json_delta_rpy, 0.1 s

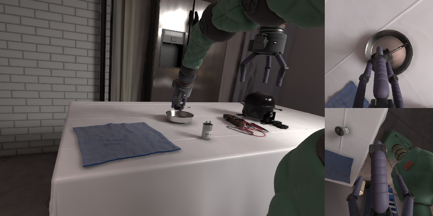R 407 -69 260, 0 0 -100, -50 -87 0, 102. L 843 -18 88, 55 -14 -82, -20 -98 4, 38. Camera -34 449 295, 89 -39 -22, -38 -92 9

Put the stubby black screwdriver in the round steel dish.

{"left": {"position": {"x": -0.1, "y": -0.1, "z": -8.7}, "rotation": {"roll": -0.5, "pitch": -0.1, "yaw": 0.0}, "grip": 0.28}}
